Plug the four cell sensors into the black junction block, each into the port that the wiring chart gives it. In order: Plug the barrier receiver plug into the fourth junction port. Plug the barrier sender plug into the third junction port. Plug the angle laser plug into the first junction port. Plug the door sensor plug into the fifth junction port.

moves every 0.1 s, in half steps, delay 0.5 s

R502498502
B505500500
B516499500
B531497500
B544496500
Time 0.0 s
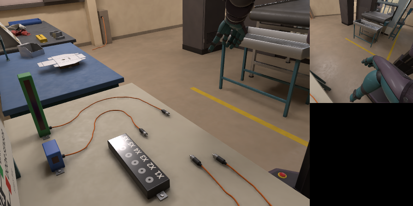C528 R556556460462589525563505577096t515488623i521606624m504606625r487607622l472604602e611446455

B552496501
R496502499 B553496501
B547496500
B536497500
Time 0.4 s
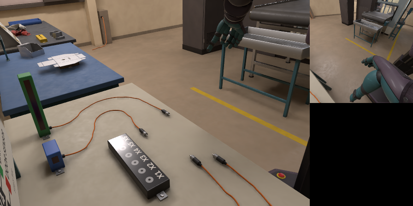C528 R552555458462589525563506577096t515488623i521606624m504606625r487607622l472604602e605446453

B521499500
hold
hold
hold
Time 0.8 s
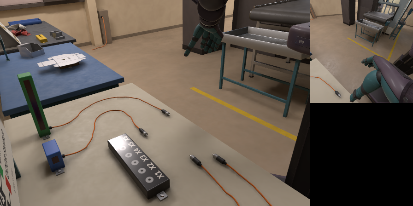C528 R532556451462589525563505577096t515488623i521606624m504606625r487607622l472604602e590446448

hold
hold
hold
hold
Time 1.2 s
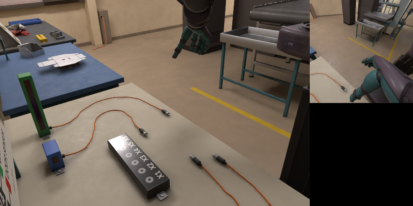C528 R526556448462589525563505577096t515488623i521606624m504606625r487607622l472604602e580445444

hold
Rm500499500
Ri498500500m500488501r500494501l500499500
Ri496500500m500457488r500467498l502482507
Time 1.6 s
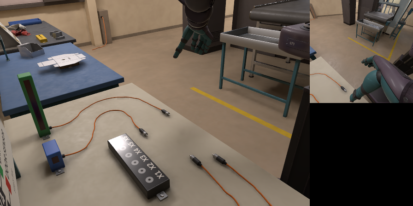C528 R526556448462589525563505577096t515488623i521606624m504606625r487607622l472604602e580446444

Ri495500500m502442464r502438474l505451500
Rm502456455r502445453l507438474
Ri498500500m502480465r503469452l505456455
Rl503484459
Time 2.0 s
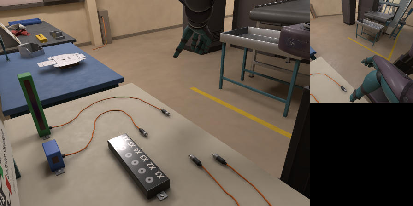C528 R526556448462589525563505577096t515488623i521606624m504603626r487606622l472604602e580446444

Rm500498493r500499491l500499479
Rm500500496r500500498l500501494
R496500503500498500500t500510501i500490501r500501496l500501498
R483500508500492502500t500512501i500489501
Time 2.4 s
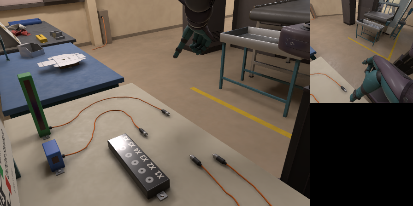C528 R526556448462589525563505577072t515488623i516604624m506546586r490542587l477544591e580446444

R470500514503482504500t500513501i500487500l501500499
R460500518507472507500t500510497i499487490
R458502518509464509500t500511490i500486484
R456504518514460512500t501513483i501489484
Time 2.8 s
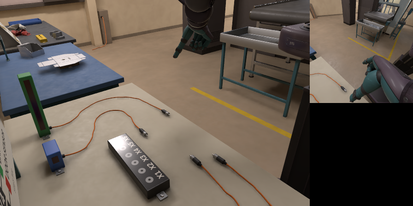C528 R526556448462589525563505577071t515488623i516605624m506544575r490540570l478539561e580446444

R456504518516458514500i502490491
R454506518519458518500t501511491i502490497
R454508516519458518500t500511497i500495500
R454510516521458517500t501510499i500495500
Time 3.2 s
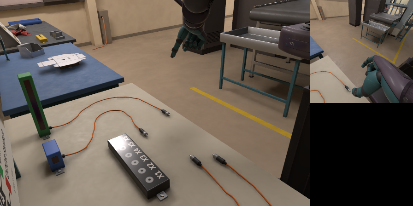C528 R519556451456587522551505586041t515507621i515582616m506544575r490540567l479539560e580446444

R454512516520458515500t500502499i500496499m500500499r500500499
R456514516520458515500t500497500i500497500
R455516514518456516500t500498500
R455518512516456514500t500501499i500497499
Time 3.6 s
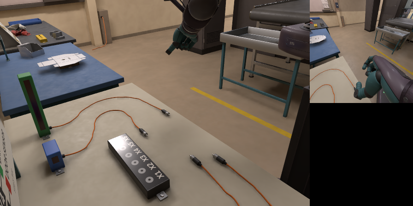C528 R511557453445582518531500595024t517519607i517571607m506544575r490540567l479539559e579446443

R455520512514454512500t501511496i502489495m500500498r500500498l500500498
R455524512512454511500t500502500i500498500m500500501r501500500l500500501
R459528512512452511500t500501501i499503502m500500501r500500501l500500501
R461534509509452509500t500497502r500500501e469538542
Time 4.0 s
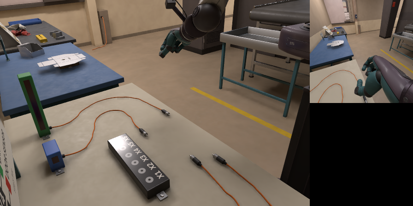C528 R503559456434574513507490599018t517523606i517568607m506544574r490540566l479539559e576449442

R465538507507452507500
R468542504505452505500
R474544501504452503500
R482548498504450501500
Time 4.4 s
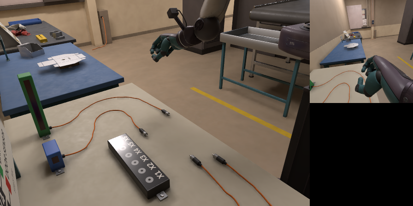C528 R493563457427569498478480595011t517527606i518564607m506543574r490540566l479539560e570455444

R488548498504450501500
R494550497504450499500
R497550496506452497500
R503550496505452495500
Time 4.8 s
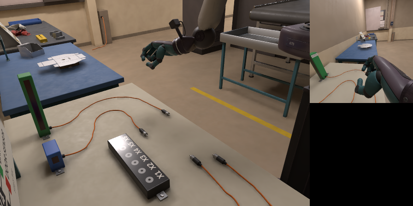C528 R488569457428567482456476586014t517526606i517567608m506544574r490540566l479539560e566460450

R506550497505452495500
R510548497507452495500
R514548496507452493500
R516546496509452491500
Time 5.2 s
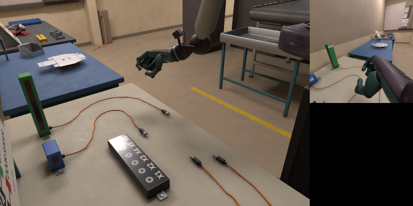C528 R485579456438569462430473566014t517526606i517567608m506544574r490540566l479539560e563470463

R518546498511454488500
R520544499511454488500
R522546499513454488500
R524544499513454488500
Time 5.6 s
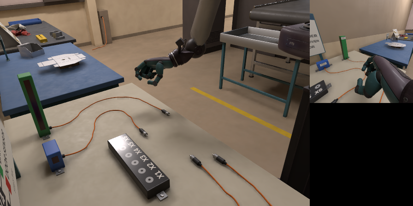C528 R487587454451572451415474546014t517526606i517567608m506544574r490540566l479539560e562475469

R526544499515454488500
R526542500514454486500
R526542500514454486500
R527540502514456486500
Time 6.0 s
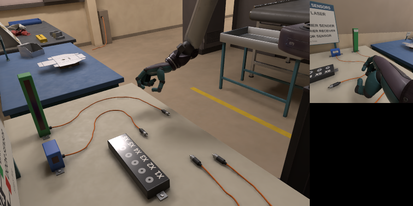C528 R491597454474578444404478515014t517526606i517567608m506544574r490540566l479539560e561482476

R529540502512456486500
R531540504512454486500
R531540506511454488500
R531538508509458491500
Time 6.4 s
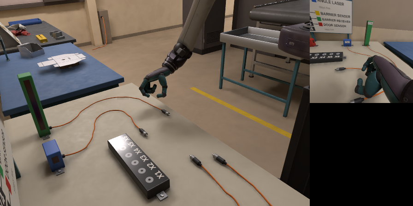C528 R495605454495584446402486487014t517526606i517567608m506544574r490540566l479539560e558487474

R530534510507464493500
R525526507505472495500
R517516506504482497500
R510508503
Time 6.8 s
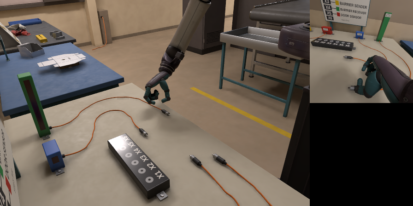C528 R501612455516587454408495460014t517526606i517567608m506544574r490540566l479539560e554494469

R506504501500496500500
hold
R502498500
hold
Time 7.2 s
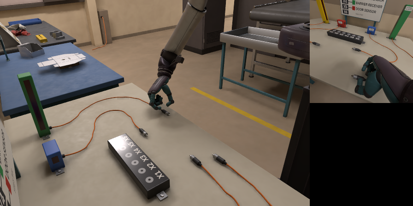C528 R505617456526588461417500445014t517526606i517567608m506544574r490540566l479539560e553499468

hold
hold
hold
R504496499
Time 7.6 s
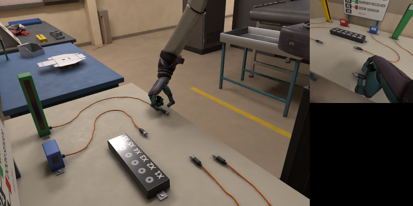C528 R506618457527588462418500443014t517526606i517567608m506544574r490540566l479539560e552501468

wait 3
R500504500
R498508500
R496516501
R498520500
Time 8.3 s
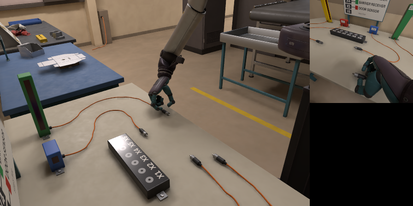C528 R506618457527588462418500443014t517526606i517567608m506544574r490540566l479539560e552500468

R500522500
R502522500
R502516500
hold
R502504500
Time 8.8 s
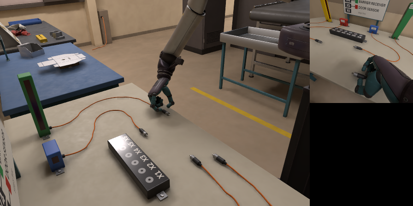C528 R505620457527588461418500443014t517526606i517567608m506544574r490540566l479539560e552503468

hold
hold
Rt500505500i501495500
hold
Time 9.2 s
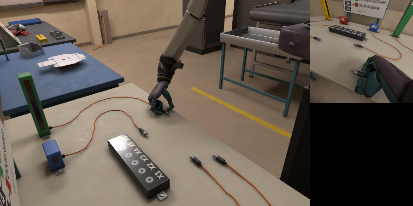C528 R505623457527588461418500443014t517526606i517567608m506544574r490540566l479539560e552506468

Ri501495500
Ri500495500
Ri500495500
Rt499502500i500495500
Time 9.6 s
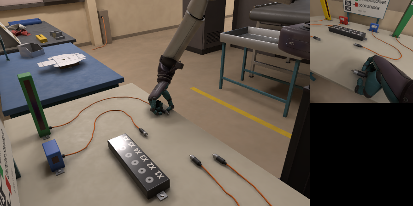C528 R505624457527588461418500443013t518527606i517566608m506544574r490540566l479539560e552506468

Rt500503500i500499500
Rt500503498i501497498l500500499
Rt501511494i502489493m500500498r500500498l500500498
Rt502518489i504482488m500500497r500500497l501500497
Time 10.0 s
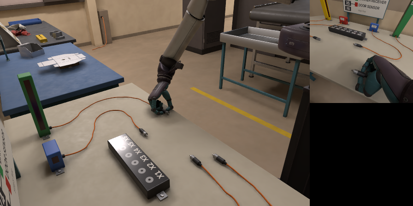C528 R505624457527588461418500443005t518531606i518560608m506543574r490540566l479539560e552506468

R504496497t502515492i503485491m500500497r500500497
R503484496500498502500t502514494i503486493m500500497r500500497l501501497
R501470492501498504500t501509497i502490496m500500497r500500497
R500454482503494510500t501508497i502491496m500500497r500500497l500500498
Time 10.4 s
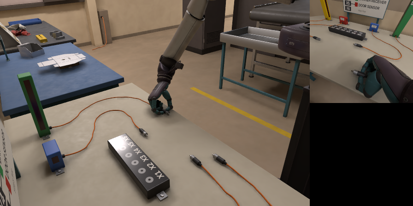C528 R505624457527588462418500443003t518533606i518559607m506544574r490540566l478539559e552506468

R498444472506492517500i502490495m500500497r500500497l500500498
R496442458508486527500m500500497l500500498e513428492
R497446450511484535500m500500497r500501497l500501498
R496452442511480539500
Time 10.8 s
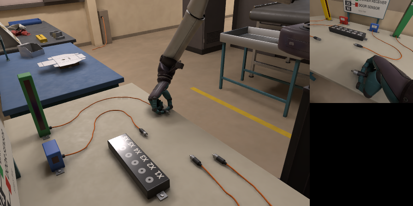C528 R505623457527588462418500442001t518534605i518558607m506544570r490540562l479540556e552506468

R494458440512482541500m500501498l500501498
R493464434512482541500
R493468434512482541500m500501498r500501499l500501499
R491472433514482541500
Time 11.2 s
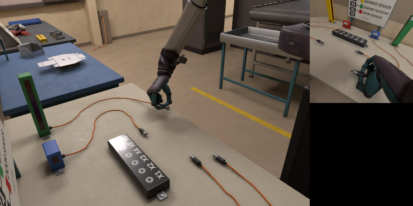C528 R504613451516593467423491437002t518534606i519558608m506544566r490540559l479540553e553493466

R489474433516482540500
R489478433515482538500r499502499
R489480433515482538500
R487484433517482538500
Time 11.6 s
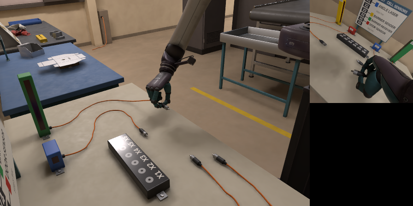C528 R502607440496597475434479428002t518534606i519558608m506545563r490541557l478541551e556484465

R485486431518482540500
R485488431519480538500e493500479
R485490431519480538500
R483492434519478538500
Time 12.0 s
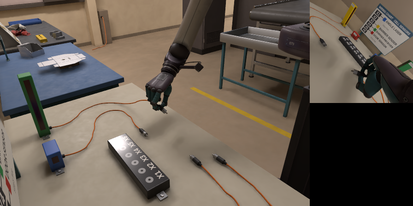C528 R499603431479596482447473420002t518534606i519558608m506545562r490542556l478542551e557481464

R481492432519478538500
R479494434519478536500
R477498434519478536500
R477500436517476536500
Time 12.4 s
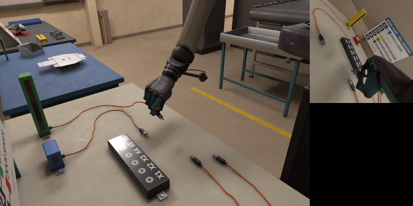C528 R495601418457589489465472411002t518534606i519558608m506545562r490543556l478542551e556480460

R473502437517476536500
R472504439517476536500
R470508440515476536500
R466510444515476536500
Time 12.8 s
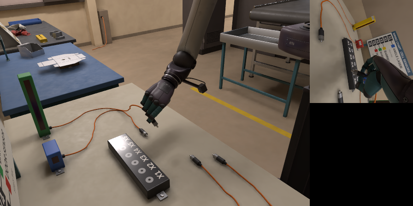C528 R491600407442581491480476405002t518534606i519558608m506545562r490543556l478542551e554481454

R463512449515476536500
R462514457515476534500
R463516467512480531500
R470514476509484525500
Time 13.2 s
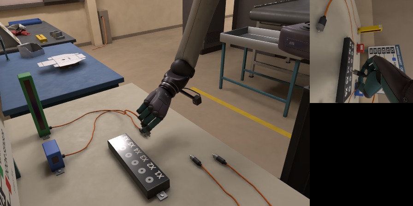C528 R484600395425566489501485401002t518534606i519558608m506545562r490543556l478542551e551487444

R480510487506490517500
R489504493504494512500
R496502499
hold
